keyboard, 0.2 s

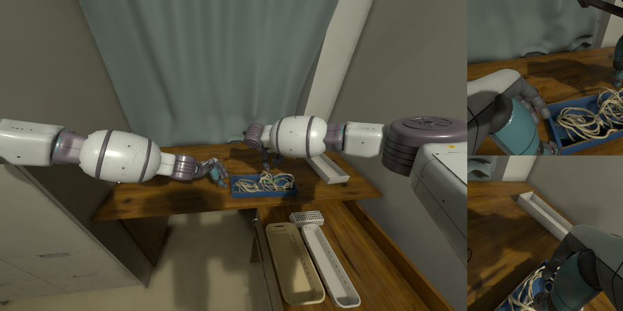R 200 522 632, 5 100 1, 93 -5 37, 13, tips 21 35 153, 23 81 155, 9 54 92. L -45 524 537, 53 85 1, 2 0 -100, 41, tips 21 -27 153, 30 -88 154, 6 -89 154. Base. Head 0 36. Camera 751, 0 58 81, 100 0 0

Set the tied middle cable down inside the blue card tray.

R> a7 f11 q3 L> x1
